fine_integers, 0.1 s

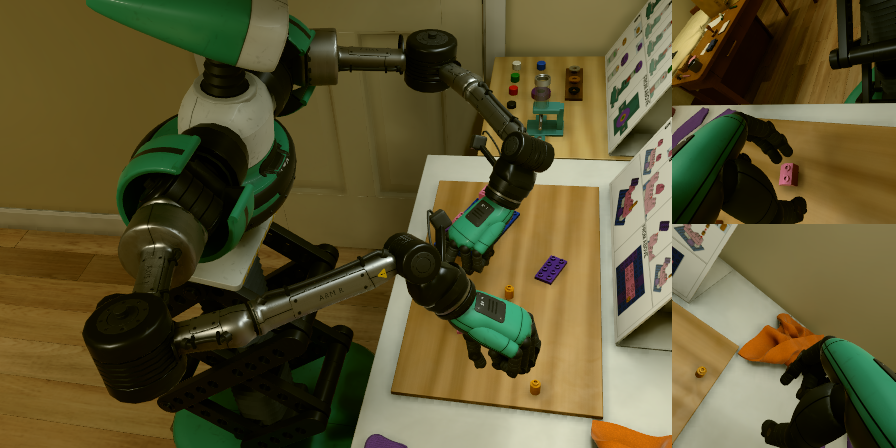R 532 -313 942, 1 0 -100, 100 1 1, 26, tips 15 18 125, 15 75 126, 6 44 74, -10 41 66, -22 39 59. L 457 -51 857, 0 0 -100, 73 68 0, 44, tips 15 -17 124, 23 -76 125, 6 -76 125, -10 -41 66, -22 -39 59. Base. Camera 578 -957 1743, -27 72 -64, 96 24 -14
53248,-31262,94195,22105,22225,108,2644,1498,1792,12478,1476,7512,12569,614,4361,7374,-1018,4060,6559,-2160,3938,5942,45726,-5119,85671,12555,28757,4,4423,1497,-1695,12429,2333,-7601,12533,636,-7635,12530,-964,-4064,6551,-2160,-3944,5906,0,0,0

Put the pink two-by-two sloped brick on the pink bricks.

53237,-31269,94196,22107,22236,122,2599,1514,1798,12480,1469,7462,12567,631,4362,7395,-1021,4061,6550,-2130,3937,5916,45566,-9332,83930,17474,26067,-7,4431,1505,-1686,12430,2330,-7595,12535,634,-7640,12526,-963,-4054,6473,-2134,-3935,5851,0,0,0
